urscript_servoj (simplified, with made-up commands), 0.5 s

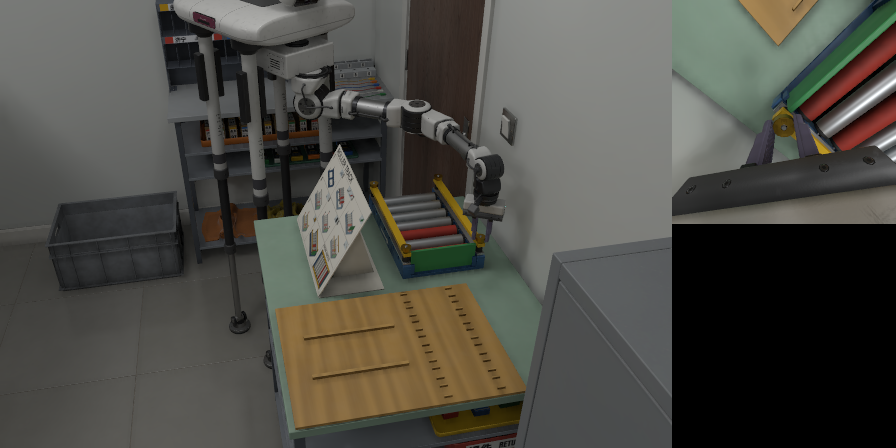R joints -30 90 93 50 -92 -88 42, 920 60 108, 0 0 -100, -88 -47 0, 27. Torso joints 683. Base. Camera 1837 -1281 1169, -64 55 -54, 66 75 -2
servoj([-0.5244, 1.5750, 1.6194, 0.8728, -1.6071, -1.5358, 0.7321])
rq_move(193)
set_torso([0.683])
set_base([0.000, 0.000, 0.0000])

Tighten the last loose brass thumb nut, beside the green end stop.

servoj([-0.5271, 1.5705, 1.6096, 0.8777, -1.5974, -1.5397, 0.5070])
rq_move(163)
